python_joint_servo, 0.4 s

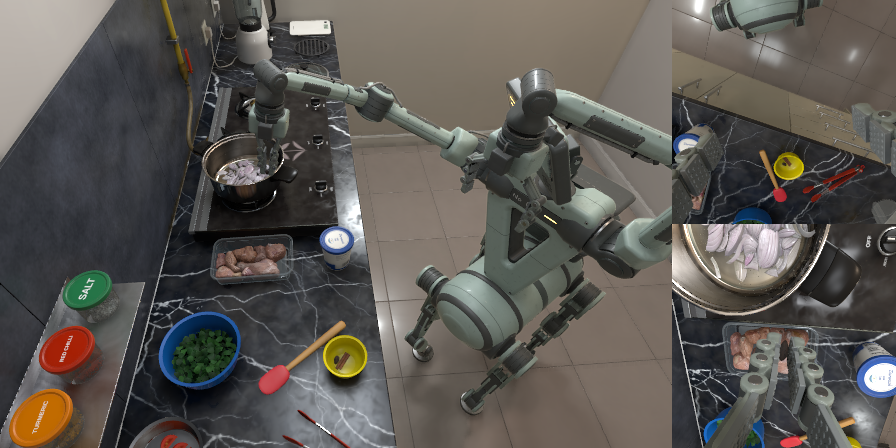R joints 126 42 -99 45 92 -113 -46, 624 -460 1095, 12 -8 -99, -71 69 -14, 8. L joints 161 12 -119 72 -24 108 -129, 406 27 1208, 0 0 -100, 0 100 0, 116. Torso joints 251. Camera 979 292 1786, -40 -53 -74, -80 61 0
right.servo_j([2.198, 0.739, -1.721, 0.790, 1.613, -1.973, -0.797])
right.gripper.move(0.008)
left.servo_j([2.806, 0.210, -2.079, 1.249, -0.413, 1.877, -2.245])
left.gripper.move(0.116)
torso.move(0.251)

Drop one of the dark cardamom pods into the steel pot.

right.servo_j([2.184, 0.821, -1.718, 0.670, 1.513, -1.939, -0.918])
left.servo_j([2.805, 0.208, -2.079, 1.248, -0.414, 1.877, -2.245])
